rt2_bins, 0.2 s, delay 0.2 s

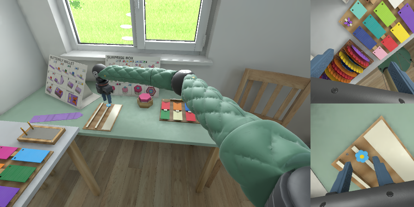R 976 -74 63, 0 0 -100, -88 -48 0, 41. L 434 612 378, 0 0 -100, 0 -100 0, 110. Head -25 37. Camera 139 -32 624, 72 -34 -60, -43 -90 1

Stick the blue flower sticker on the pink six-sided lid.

0 128 128 118 128 128 128 159 128 128 128 128 128 128 0 128 128
